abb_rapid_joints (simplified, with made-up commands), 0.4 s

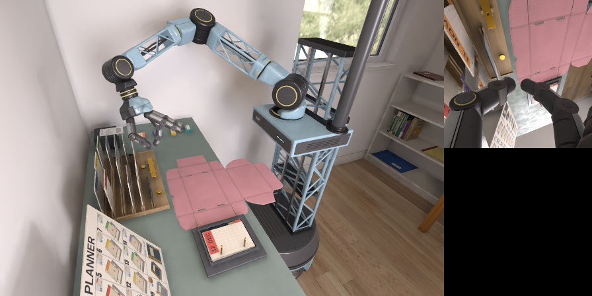R joints 48 61 76 95 -38 76 -134, 691 41 221, -25 31 -92, -94 16 31, 7, tips 0 -16 175, 30 125 156, 0 14 178, -30 125 157. Torso joints 505. Base. Camera 728 865 717, -31 -78 -55, -94 35 3
MoveAbsJ [48.0,61.4,75.5,94.9,-37.5,76.0,-134.3], v10, fine, tool0;
g_MoveTo 6.6;
Set_thumb [0.0,-15.8,175.4];
Set_index [30.3,125.1,156.5];
Set_middle [0.0,14.1,177.9];
Set_ring [-30.3,124.7,157.0];
Set_torso [505.4];
Set_base [0.0,0.0,0.0];

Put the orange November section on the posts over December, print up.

MoveAbsJ [49.0,58.8,73.9,93.2,-47.7,76.8,-146.1], v200, fine, tool0;
Set_thumb [0.0,-16.2,175.6];
Set_index [30.3,125.2,156.4];
Set_middle [0.0,13.6,178.5];
Set_ring [-30.3,125.0,157.1];
